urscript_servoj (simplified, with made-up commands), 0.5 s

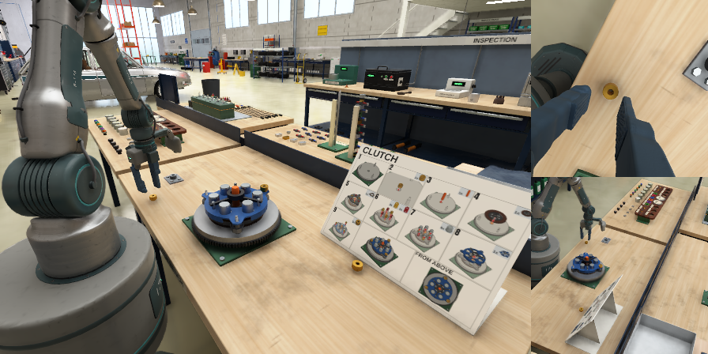R joints -72 21 132 -5 25 132, 165 377 59, 4 3 -100, 83 55 5, 39. Torso joints 129. Base. Camera 269 -588 494, 28 86 -42, 95 -31 -1
servoj([-1.2487, 0.3599, 2.3014, -0.0802, 0.4403, 2.3088])
rq_move(146)
set_torso([0.129])
set_base([0.000, 0.000, 0.0000])

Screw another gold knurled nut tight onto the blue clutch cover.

servoj([-1.2465, 0.4412, 2.3084, -0.0941, 0.3519, 2.3235])
set_base([0.000, 0.000, 0.0002])
